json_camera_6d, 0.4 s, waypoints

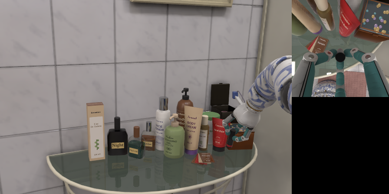R 321 135 974, -21 68 70, 95 30 -1, 17, tips 0 -17 146, 15 9 146, -14 7 146. Camera 1238, 1 -97 -25
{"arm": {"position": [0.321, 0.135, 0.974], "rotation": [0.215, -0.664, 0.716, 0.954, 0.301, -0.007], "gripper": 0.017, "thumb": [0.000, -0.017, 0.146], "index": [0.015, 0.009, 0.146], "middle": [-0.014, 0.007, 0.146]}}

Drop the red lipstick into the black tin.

{"arm": {"position": [0.346, 0.055, 0.971], "rotation": [0.254, -0.659, 0.708, 0.949, 0.312, -0.050], "gripper": 0.002, "thumb": [0.000, -0.007, 0.141], "index": [0.002, 0.000, 0.139], "middle": [-0.001, 0.001, 0.139]}}
